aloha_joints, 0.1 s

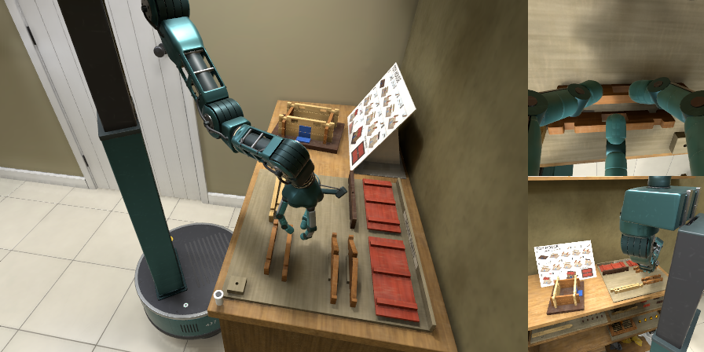R joints 77 43 59 33 -105 80, 243 -503 86, -8 -14 -99, -86 -49 14, 27, tips 0 -22 152, 19 11 152, -19 11 152. Torso joints 697. Base. Camera -66 -976 704, 32 72 -62, 91 -41 0
[1.336, 0.746, 1.032, 0.580, -1.839, 1.390, 0.18, 0.000, -0.022, 0.152, 0.019, 0.011, 0.152, -0.019, 0.011, 0.152, 0.697, 0.000, 0.000, 0.000]

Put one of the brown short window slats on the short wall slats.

[1.384, 0.728, 1.014, 0.561, -1.795, 1.368, 0.18, 0.000, -0.022, 0.152, 0.018, 0.011, 0.152, -0.018, 0.010, 0.152, 0.697, 0.000, 0.000, 0.000]
